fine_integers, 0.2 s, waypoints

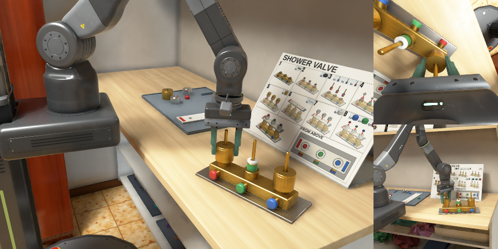R 413 -282 877, 0 0 -100, -90 44 0, 47. Base. Camera 53 -951 1258, 33 86 -38, 94 -34 2
41294,-28157,87714,-16619,26621,8,4651,0,0,0

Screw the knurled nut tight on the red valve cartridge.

41083,-28201,87631,-9688,29859,13,3658,-18,9,0
